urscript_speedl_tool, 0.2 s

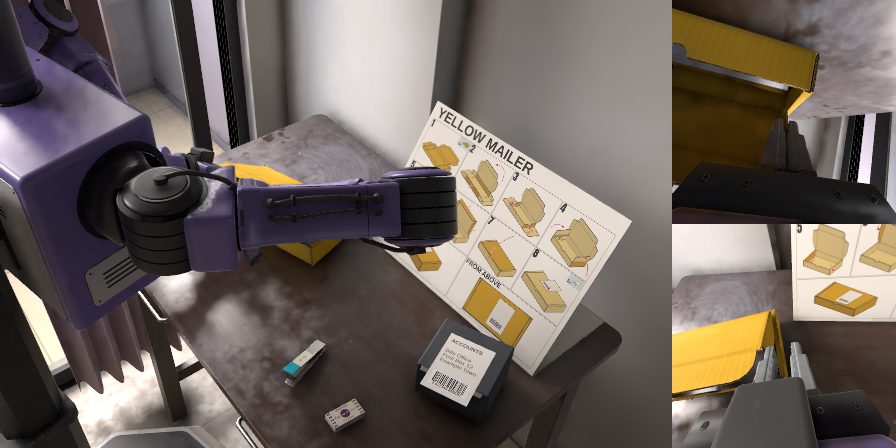R -28 837 938, 50 64 59, 77 0 -64, 20. L -212 868 1111, 54 55 64, -80 10 59, 6. Base. Camera 957, 0 67 74, 100 0 0

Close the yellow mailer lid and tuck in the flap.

speedl(in_tool([0.083, 0.019, -0.044, 0.16, -0.88, -1.04]), a=5) # right
rq_move(200) # right
speedl(in_tool([0.000, 0.000, 0.000, 0.00, 0.00, 0.00]), a=5) # left
rq_move(255) # left
set_base([0.000, 0.000, 0.00])
